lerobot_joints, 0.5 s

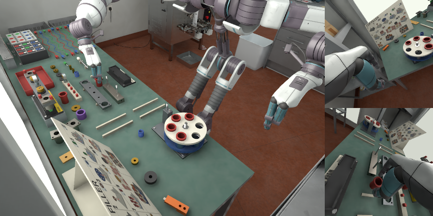R joints 102 60 -90 104 105 -51 -40, 672 -207 57, 0 0 -100, 25 97 0, 31, tips 22 22 153, 21 93 155, 9 54 92. L joints 116 120 -86 129 83 -59 17, 416 598 226, 0 0 -100, -100 -9 0, 28, tips 21 -24 153, 22 -92 155, 9 -54 92. Torso joints 467. Base. Camera 1019 753 710, -48 -57 -67, -78 62 3
{"right_j1.pos": 102.1, "right_j2.pos": 59.6, "right_j3.pos": -90.1, "right_j4.pos": 103.8, "right_j5.pos": 104.6, "right_j6.pos": -50.9, "right_j7.pos": -40.5, "right_grip.pos": 26, "right_thumb_x.pos": 21.6, "right_thumb_y.pos": 22.3, "right_thumb_z.pos": 153.1, "right_index_x.pos": 21.4, "right_index_y.pos": 93.3, "right_index_z.pos": 154.9, "right_middle_x.pos": 9.0, "right_middle_y.pos": 54.1, "right_middle_z.pos": 92.3, "left_j1.pos": 115.8, "left_j2.pos": 119.8, "left_j3.pos": -85.6, "left_j4.pos": 129.2, "left_j5.pos": 82.5, "left_j6.pos": -59.0, "left_j7.pos": 17.1, "left_grip.pos": 24, "left_thumb_x.pos": 21.4, "left_thumb_y.pos": -24.2, "left_thumb_z.pos": 153.1, "left_index_x.pos": 21.9, "left_index_y.pos": -91.6, "left_index_z.pos": 154.7, "left_middle_x.pos": 8.9, "left_middle_y.pos": -54.0, "left_middle_z.pos": 92.3, "t1.pos": 467.4, "forward.pos": 0.0, "left.pos": 0.0, "turn_left.pos": 0.0}

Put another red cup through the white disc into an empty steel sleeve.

{"right_j1.pos": 102.1, "right_j2.pos": 59.6, "right_j3.pos": -90.1, "right_j4.pos": 103.8, "right_j5.pos": 104.5, "right_j6.pos": -50.8, "right_j7.pos": -40.5, "right_grip.pos": 19, "right_thumb_x.pos": 21.6, "right_thumb_y.pos": 27.3, "right_thumb_z.pos": 153.2, "right_index_x.pos": 22.4, "right_index_y.pos": 87.3, "right_index_z.pos": 154.9, "right_middle_x.pos": 9.0, "right_middle_y.pos": 54.6, "right_middle_z.pos": 91.8, "left_j1.pos": 115.8, "left_j2.pos": 119.8, "left_j3.pos": -85.6, "left_j4.pos": 129.1, "left_j5.pos": 82.6, "left_j6.pos": -59.0, "left_j7.pos": 17.1, "left_grip.pos": 24, "left_thumb_x.pos": 21.5, "left_thumb_y.pos": -24.3, "left_thumb_z.pos": 153.1, "left_index_x.pos": 21.6, "left_index_y.pos": -91.2, "left_index_z.pos": 154.7, "left_middle_x.pos": 8.9, "left_middle_y.pos": -54.5, "left_middle_z.pos": 91.8, "t1.pos": 467.3, "forward.pos": 0.0, "left.pos": -0.1, "turn_left.pos": 0.0}
